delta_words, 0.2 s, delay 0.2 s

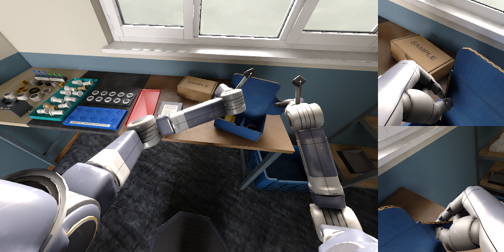R 392 401 461, -20 63 75, 96 -1 27, 0, tips 12 45 122, 16 57 126, 6 45 63, -10 43 56, -22 41 51. L 202 403 527, 61 64 47, 61 0 -79, 0, tips 23 -44 123, 15 -64 127, 6 -45 63, -10 -43 56, -22 -42 51. Base. Head 10 50. Camera 578, 0 77 64, 100 0 0

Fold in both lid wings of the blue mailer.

R left 14 down 26 near 17 tipnear 1 ccw 1 open 1t508508497i504480492m500499500r500500500l501499500 L right 1 down 23 near 24 tipnear 1 cw 2t495486494i505526491m500500500r500501500l500500500 B500500500 E500500
